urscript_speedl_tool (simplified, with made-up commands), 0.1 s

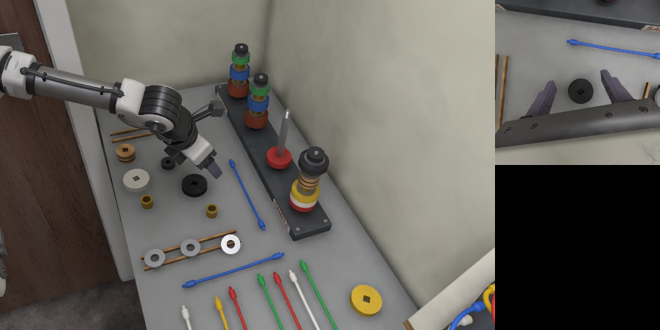R -43 679 620, 31 90 30, 70 0 -72, 76. Base. Camera 1555, 6 74 67, 100 -8 0

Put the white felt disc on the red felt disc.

speedl(in_tool([-0.159, -0.150, -0.086, -0.03, -0.02, 0.08]), a=5)
rq_move(78)
set_base([0.000, 0.000, 0.00])
